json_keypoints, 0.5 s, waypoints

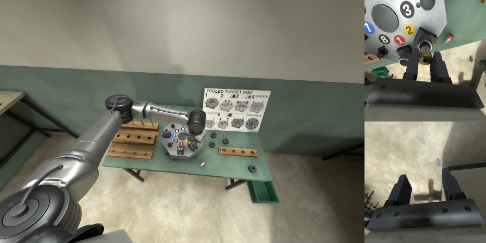R 322 -411 401, 0 0 -100, 62 -79 0, 61. L 496 198 179, 0 0 -100, 9 -100 0, 24. Base. Head 40 54. Camera 216 47 767, 46 38 -80, 64 -77 0
{"right": {"points": [322.3, -410.9, 520.8, 297.6, -379.2, 400.8, 347.2, -442.6, 400.8]}, "left": {"points": [496.5, 198.3, 298.5, 498.4, 176.3, 178.5, 494.5, 220.5, 178.6]}, "base": [0.0, 0.0, 0.000], "head": [0.696, 0.934]}

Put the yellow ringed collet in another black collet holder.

{"left": {"points": [496.1, 197.6, 280.6, 496.9, 187.2, 160.6, 495.0, 208.3, 160.6]}, "base": [0.0, 0.0, 0.001], "head": [0.694, 0.935]}
